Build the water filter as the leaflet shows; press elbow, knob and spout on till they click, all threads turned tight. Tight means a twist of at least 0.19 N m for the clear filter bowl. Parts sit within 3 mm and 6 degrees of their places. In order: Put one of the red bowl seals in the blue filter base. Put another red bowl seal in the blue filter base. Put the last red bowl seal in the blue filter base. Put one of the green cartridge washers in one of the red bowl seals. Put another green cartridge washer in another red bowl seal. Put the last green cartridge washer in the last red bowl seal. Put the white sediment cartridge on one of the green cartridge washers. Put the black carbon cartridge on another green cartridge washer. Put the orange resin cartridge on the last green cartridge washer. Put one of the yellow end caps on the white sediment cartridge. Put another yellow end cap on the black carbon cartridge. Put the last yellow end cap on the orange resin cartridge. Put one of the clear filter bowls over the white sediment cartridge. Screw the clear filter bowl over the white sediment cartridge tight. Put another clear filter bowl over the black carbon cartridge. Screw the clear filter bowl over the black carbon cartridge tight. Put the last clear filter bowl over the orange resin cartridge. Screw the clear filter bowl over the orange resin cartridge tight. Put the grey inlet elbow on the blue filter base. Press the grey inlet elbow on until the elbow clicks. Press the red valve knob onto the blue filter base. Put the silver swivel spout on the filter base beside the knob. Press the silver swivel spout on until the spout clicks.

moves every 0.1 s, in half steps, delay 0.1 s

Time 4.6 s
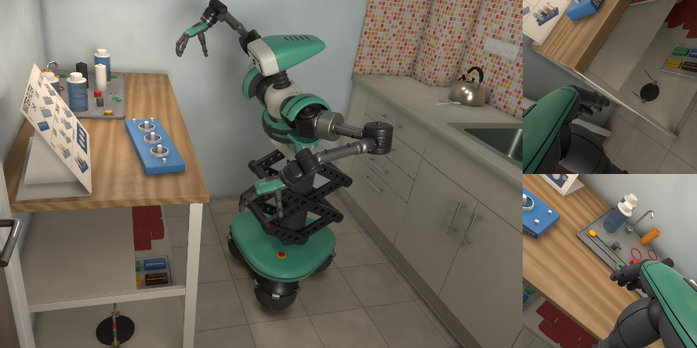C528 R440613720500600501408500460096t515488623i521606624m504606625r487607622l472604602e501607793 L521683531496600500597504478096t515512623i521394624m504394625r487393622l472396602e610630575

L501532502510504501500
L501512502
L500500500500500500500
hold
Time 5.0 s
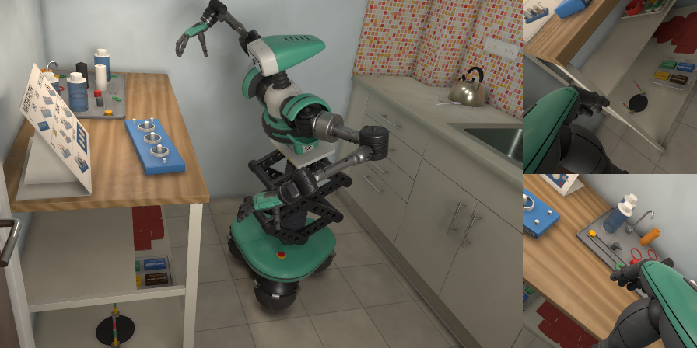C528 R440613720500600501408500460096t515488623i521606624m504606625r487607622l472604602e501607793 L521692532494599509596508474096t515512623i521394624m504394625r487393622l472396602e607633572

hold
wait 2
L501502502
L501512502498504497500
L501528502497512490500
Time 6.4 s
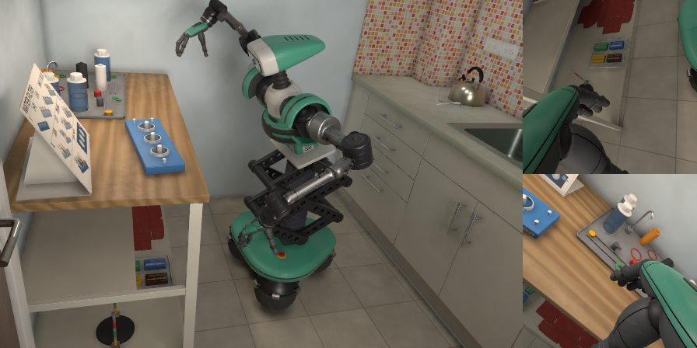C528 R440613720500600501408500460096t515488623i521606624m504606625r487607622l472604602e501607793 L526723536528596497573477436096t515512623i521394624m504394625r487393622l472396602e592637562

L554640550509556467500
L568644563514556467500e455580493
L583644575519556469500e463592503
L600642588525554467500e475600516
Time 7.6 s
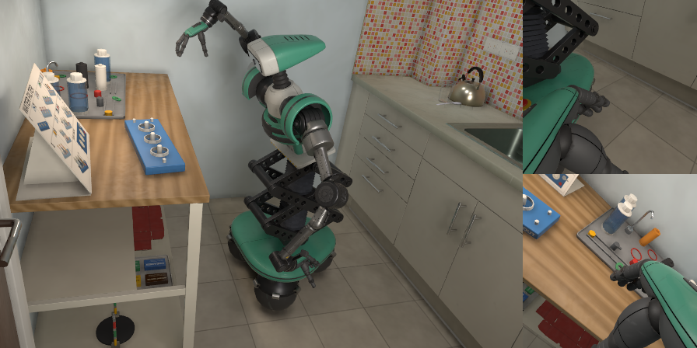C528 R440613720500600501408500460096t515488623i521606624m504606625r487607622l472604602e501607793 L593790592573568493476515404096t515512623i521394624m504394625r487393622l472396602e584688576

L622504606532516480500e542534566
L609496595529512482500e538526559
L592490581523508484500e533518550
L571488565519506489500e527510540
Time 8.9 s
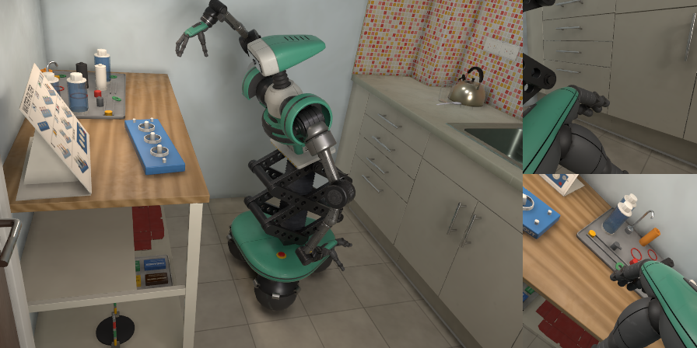C528 R440613720500600501408500460096t515488623i521606624m504606625r487607622l472604602e501607793 L627788622584554502470549418096t515512623i521394624m504394625r487393622l472396602e597697596

Ri496500500m500461491r500472499l501485506
Ri495500500m501443468r501440477l505454502
Rm502453454r502441452l507437478
Ri498500500m502477460r505466447l506452454
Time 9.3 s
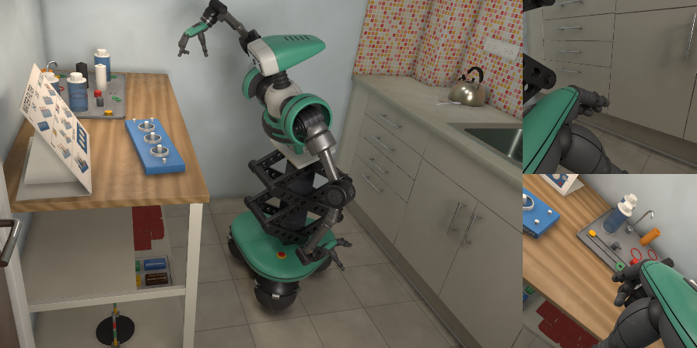C528 R440613720500600501408500460077t515488623i517605624m505556606r485559611l473572609e501607793 L627788622584555502470549418096t515512623i521394624m504394625r487393622l472396602e597697596

Rr503492468l504481457
Rm501499492r500499492l500500479
Rr500500498l501500496
Rt500504501i500496501m500500499r499500497l501500497
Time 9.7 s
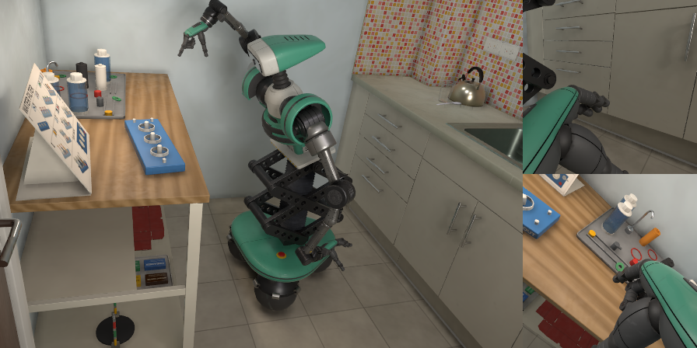C528 R440613720500600501408500460072t515488623i516605624m506544575r491539569l478539562e501607793 L627788621584555502470549418096t515512623i521394624m504394625r487393622l472396602e597697596

Rt500510501i500490501
Rt500511501i500489501
Rt500512500i499487497
Rt500511495i499487489
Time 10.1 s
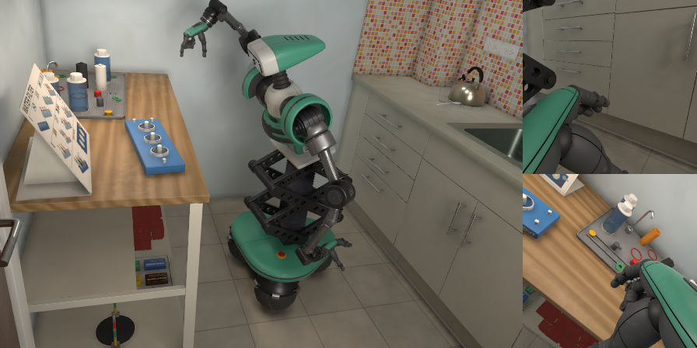C528 R440613720500600501408500460058t515497624i516596625m506544574r490540566l479539560e501607793 L627788621584555502470549418096t515512623i521394624m504394625r487393622l472396602e597697596

Rt500512488i501486483
Rt500512483i501489486
Rt501509487i502490493
Rt501510492i501490498
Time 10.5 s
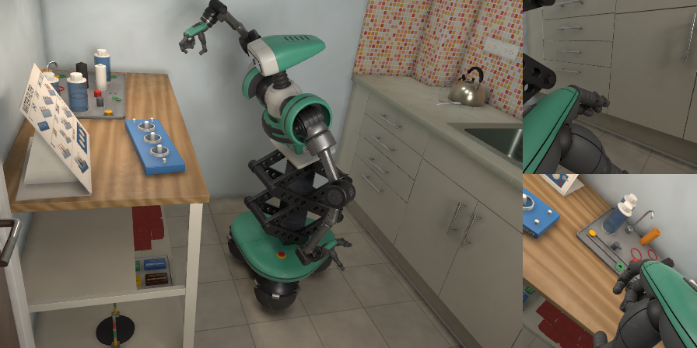C528 R440613720500600501408500460033t516512614i516578609m506544574r490540566l479539560e501607793 L627788621584555502470549418096t515512623i521394624m504394625r487393622l472396602e597697596

Rt501510498i501489500
Rt501511499i500495500
Rt501509500i501495500
hold
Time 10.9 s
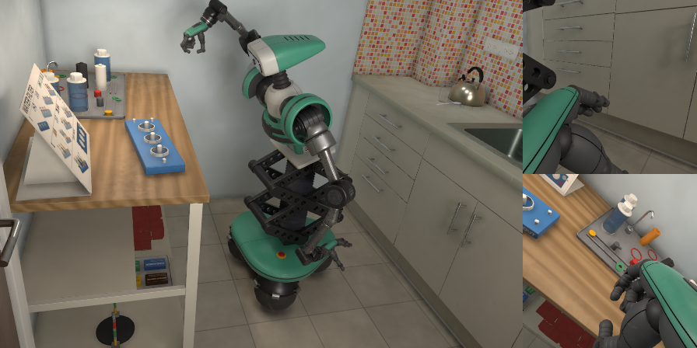C528 R440613720500600501408500460014t517526607i517566608m506544574r490540566l479539560e501607793 L627788621584555502470549418096t515512623i521394624m504394625r487393622l472396602e597697596

Rt499498499i501493498m500500499
Rt500495500i500499500m499500500
Rt500501500m500500501
Rt501507498i501495498m500500499r500501499l500500499
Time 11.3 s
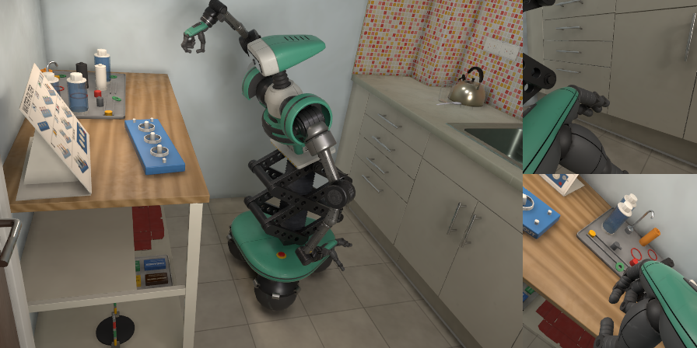C528 R440613720500600501408500460011t517527606i518561607m506544574r490540566l479539560e501607793 L627788621584555502470549418096t515512623i521394624m504394625r487393622l472396602e597697596

Rt500501500i500501500m501500500r500501500l500501500
Rt500501500m500499500
Rm500500501r500500501l500500501
hold
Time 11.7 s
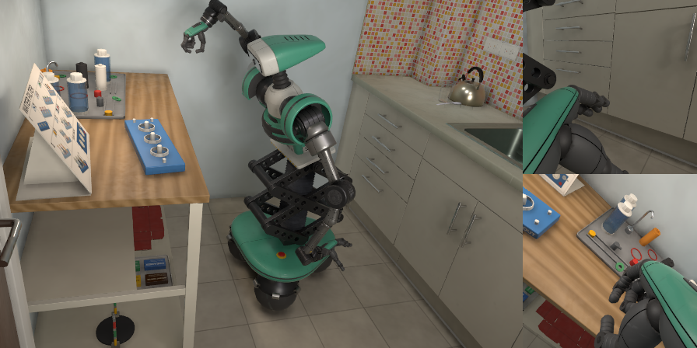C528 R440613720500600501408500460008t517530606i518563607m507543574r490541566l479540560e501607793 L627788621584555502470549418096t515512623i521394624m504394625r487393622l472396602e597697596

hold
B501501500
B506504498
B514510495
B523516491
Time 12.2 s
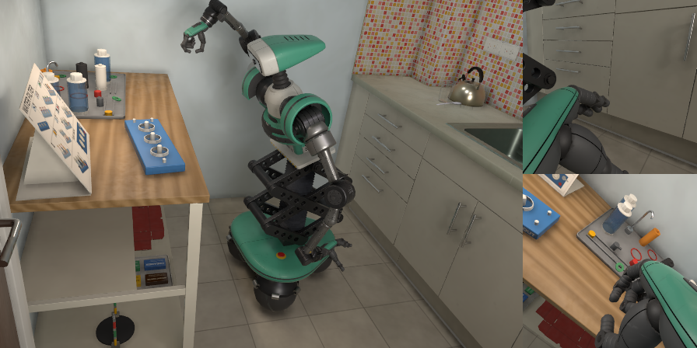C528 R440613720500600501408500460008t517530606i518563607m506544574r490540566l478539560e500607792 L626788620584555501470548418096t515512623i521394624m504394625r487393622l472396602e596697596

L499500498 B530521488
B536525486
B541528484
B545531483
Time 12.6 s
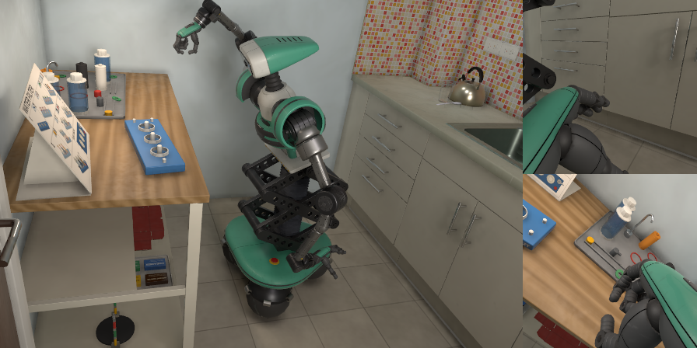C528 R434613712500600501407500463008t517530606i518563607m506544574r490540566l478539560e496607783 L617788608584555499467549419096t515512623i521394624m504394625r487393622l472396602e586697583

B547532482
B546532482
B544530483
B540528484
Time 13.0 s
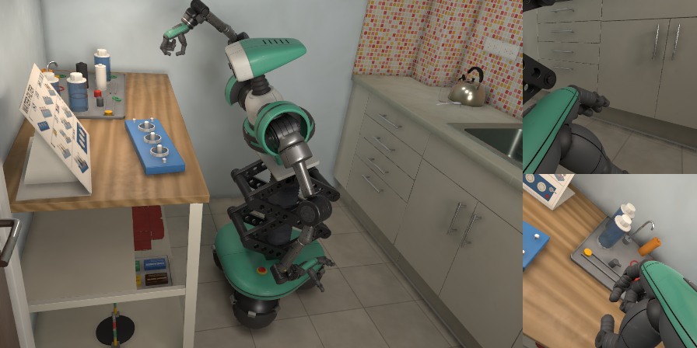C528 R421613698500600501405501468008t517530606i518563607m506544574r490540566l478539560e489607767 L599788584584554495463549421096t515512623i521394624m504394625r487393622l472396602e569697564

B535524486
B529520489
B521514492
B512509495
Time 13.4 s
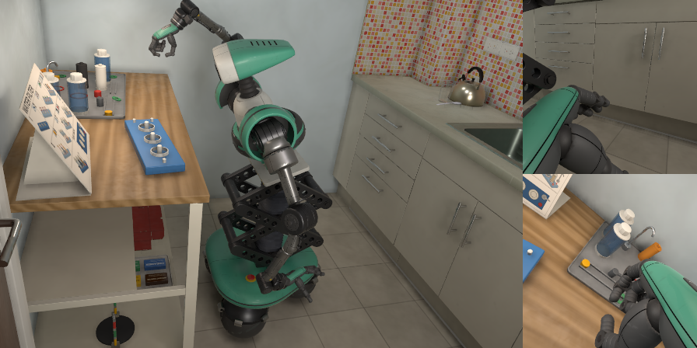C528 R413613689500600501404501471008t517530606i518563607m506544574r490540566l478539560e483607755 L586788569583554492460549422096t515512623i521394624m504394625r487393622l472396602e554697549

hold
hold
hold
hold
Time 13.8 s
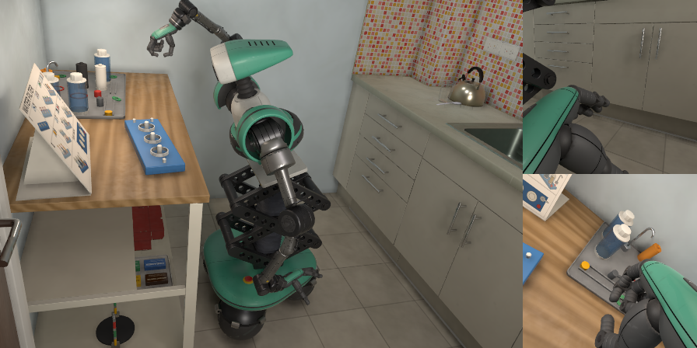C528 R412613688500600501404500472008t517530606i518563607m506544574r490540566l478539560e481607753 L584788567583555491460549423096t515512623i521394624m504394625r487393622l472396602e551697546

hold
hold
hold
hold
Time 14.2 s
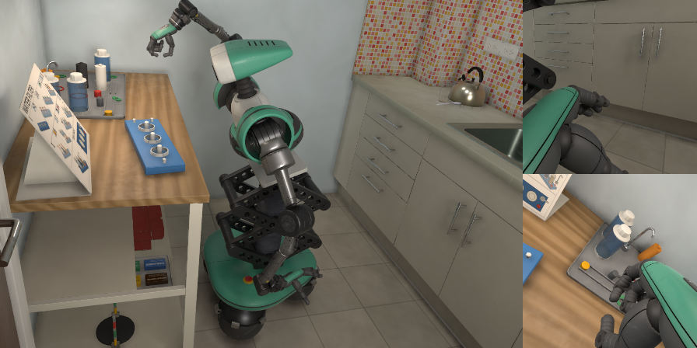C528 R412613688500600501404500472008t517530606i518563607m506544574r490540566l478539560e481607753 L584788567583555491460549423096t515512623i521394624m504394625r487393622l472396602e551697546

hold
R481510506500504500500
R459524512500508500500
R430542519500514500500
R413552524500516500500
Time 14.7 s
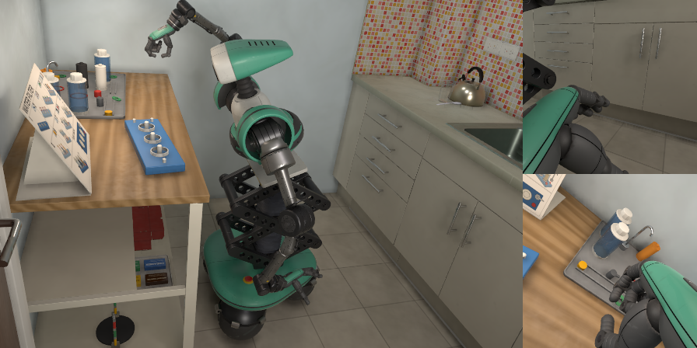C528 R408615689500600501403500474008t517530606i518563607m506544574r490540566l478539560e480607753 L584788567583555491460549423096t515512623i521394624m504394625r487393622l472396602e551697546

R403556527500518500500
R401558528500520500500
R399558529501520502500
R399558529501520502500
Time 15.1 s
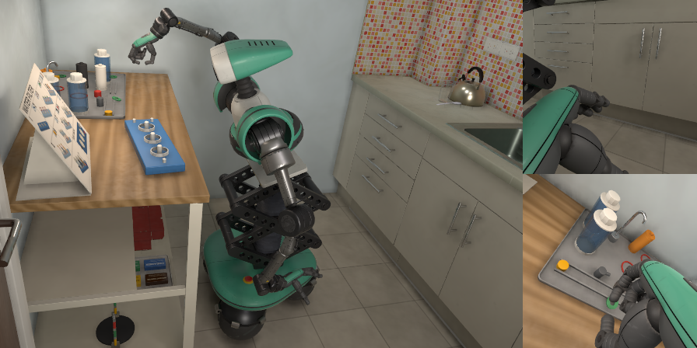C528 R390626694501600501401501486008t517530606i518563607m506544574r490540566l478539560e475606751 L584788567583555491460549423096t515512623i521394624m504394625r487393622l472396602e551697546

R399558529499520503500
R399558529499520503500
R399558529499520503500
R399556529501520502500
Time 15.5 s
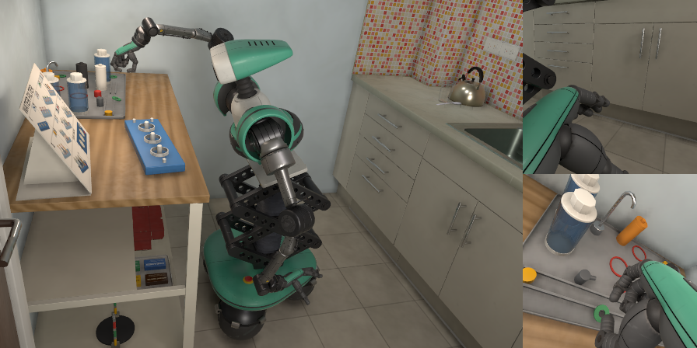C528 R370638700501600500400501499008t517530606i518563607m506544574r490540566l478539560e466602745 L584788567583555491460549423096t515512623i521394624m504394625r487393622l472396602e551697546

R401556528501520502500
R401556528499520503500
R400558531499520503500
R400558531499520503500
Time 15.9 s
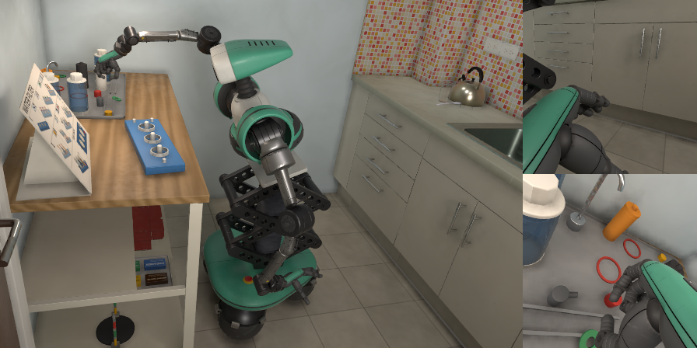C528 R350649705501600500401501512008t517530606i518563607m506544574r490540566l478539560e453600736 L584788567583555491460549423096t515512623i521394624m504394625r487393622l472396602e551697546

R402558530501520502500
R407558527501520502500
R433556519499514503500
R465550511499508503500
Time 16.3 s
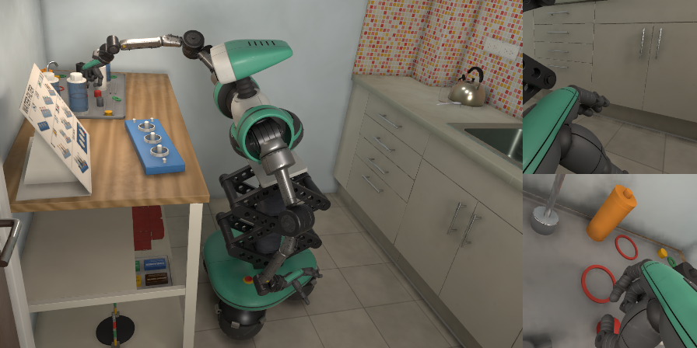C528 R333659710501600500403501524008t517530606i518563607m506544574r490540566l478539560e437606724 L584788567583555491460549423096t515512623i521394624m504394625r487393622l472396602e551697546

R487530505
hold
hold
hold
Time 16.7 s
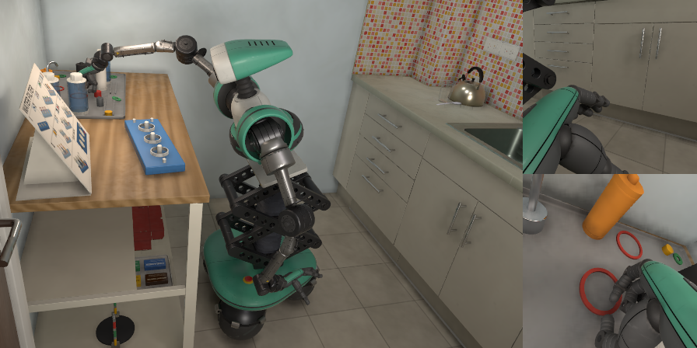C528 R326668712500600500404500529008t517530606i518563608m506544574r490540566l478539560e433610721 L584788567583555491460549423096t515512623i521394624m504394625r487393622l472396602e551697546

hold
R502502499
R502506495
R501508493
R501510493
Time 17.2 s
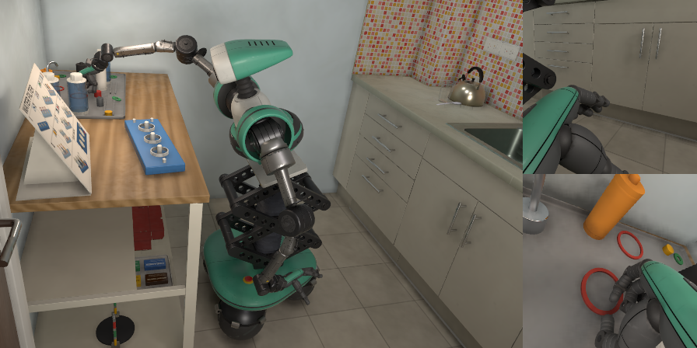C528 R326668712500600500404500529008t517530606i518563608m506544574r490540566l478539560e433610721 L584788567583555491460549423096t515512623i521394624m504394625r487393622l472396602e551697546

R499510494
R499510494
R499508494
R502510495501500502500
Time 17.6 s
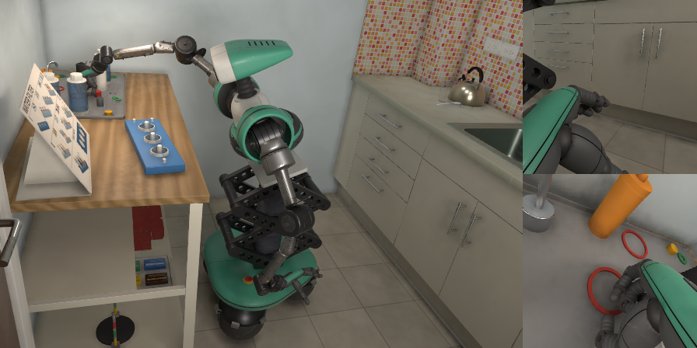C528 R326670711500600500404500529008t517530606i518563608m506544574r490540566l478539560e432610721 L584788567583555491460549423096t515512623i521394624m504394625r487393622l472396602e551697546

R501510497
R500510500
R500510500
R500510500t500505500i500495500
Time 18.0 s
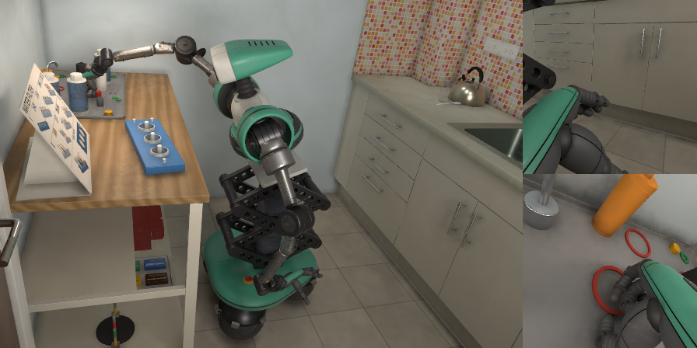C528 R325673710500600500404500529008t517530606i518563607m506544574r490540566l478539560e432610721 L584788567583555491460549423096t515512623i521394624m504394625r487393622l472396602e551697546

R500506500
R500500500
Ri500496501
Rt500501500i500496500
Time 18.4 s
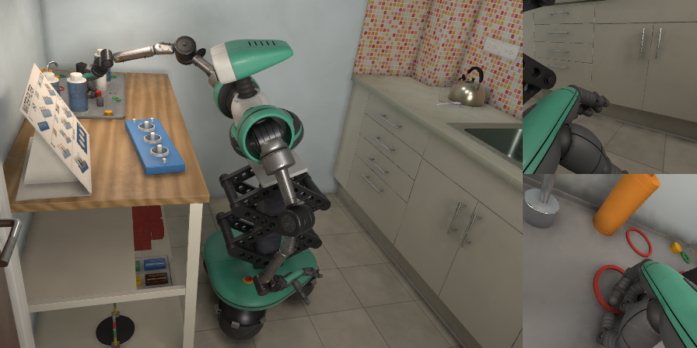C528 R325673710499600500404499529002t517535606i518559607m506544574r490540566l478539560e432611721 L584788567583555491460549423096t515512623i521394624m504394625r487393622l472396602e551697546

Rt500501500i500495500
Rt500502500i500495500
Rt500503500
Rt500503500i500496500
